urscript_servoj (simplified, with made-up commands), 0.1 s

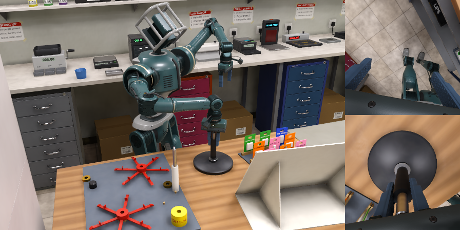R joints 91 47 -95 95 -90 86 -58, 490 -235 119, 0 0 -100, -96 -26 0, 27. L joints -20 126 31 129 -59 74 -129, 327 257 245, 0 0 -100, 0 -100 0, 110. Torso joints 489. Base. Camera 1074 -1482 907, -49 76 -42, 85 53 -3
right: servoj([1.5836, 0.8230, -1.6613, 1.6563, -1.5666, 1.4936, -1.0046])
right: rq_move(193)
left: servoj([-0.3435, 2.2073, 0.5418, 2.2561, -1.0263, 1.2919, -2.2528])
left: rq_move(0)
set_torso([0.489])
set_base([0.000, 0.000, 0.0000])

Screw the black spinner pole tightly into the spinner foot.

right: servoj([1.5715, 0.8145, -1.6569, 1.6399, -1.5692, 1.4967, -0.5150])
right: rq_move(255)
left: servoj([-0.3474, 2.2099, 0.5426, 2.2516, -1.0255, 1.2911, -2.2554])
set_base([0.000, 0.000, -0.0002])
